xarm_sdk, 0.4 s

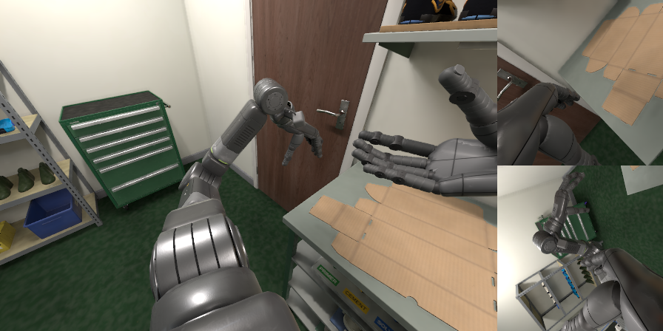R 292 231 1285, -65 64 41, 5 58 -81, 96, tips 15 -12 123, 21 106 124, 4 106 125, -13 107 122, -28 104 102. L 356 492 1056, 0 0 -100, -100 0 0, 96, tips 15 12 123, 21 -106 124, 4 -106 125, -13 -107 122, -28 -104 102. Base. Head 70 34. Camera 51 87 1377, 25 78 -58, 94 -34 -5
right.set_servo_cartesian([291.8, 231.3, 1285.1, -63.0, -24.1, 33.8])
right.set_gripper_position(850)
right.move_thumb(15.0, -12.1, 123.1)
right.move_index(21.1, 105.7, 124.2)
right.move_middle(4.0, 106.3, 125.3)
right.move_ring(-12.5, 106.7, 121.6)
right.move_little(-28.2, 104.4, 102.2)
left.set_servo_cartesian([356.2, 491.6, 1056.1, -180.0, 0.0, -90.0])
left.set_gripper_position(850)
left.move_thumb(15.0, 12.0, 123.1)
left.move_index(21.1, -105.7, 124.2)
left.move_middle(4.0, -106.2, 125.3)
left.move_ring(-12.6, -106.9, 121.5)
left.move_little(-28.1, -104.4, 102.2)
base.move(0.0, 0.0, 0.0)
head.move(70.0, 33.9)

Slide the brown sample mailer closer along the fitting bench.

right.set_servo_cartesian([363.4, 239.3, 1324.6, -48.6, -7.4, 16.3])
right.move_thumb(14.9, -12.0, 123.1)
right.move_ring(-12.6, 106.7, 121.6)
left.set_servo_cartesian([356.3, 491.7, 1055.9, -180.0, 0.0, -90.0])
base.move(0.2, -0.2, 0.0)
